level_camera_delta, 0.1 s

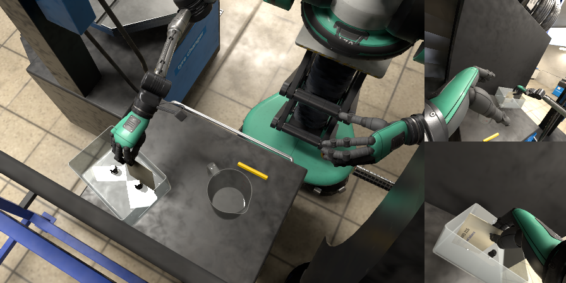R -248 945 351, -20 92 -35, -55 -40 -74, 0, tips 15 44 124, 23 53 125, 4 55 125, -11 45 120, -27 51 109. L 251 729 333, -84 39 37, 51 36 78, 96, tips 15 12 123, 21 -106 124, 4 -106 125, -13 -107 122, -28 -104 102. Camera 1826, -2 92 39, 100 3 0

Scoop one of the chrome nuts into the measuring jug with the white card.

R484513482486501514500t502526487i497481491m501488494r500500500l500501500 L500500500
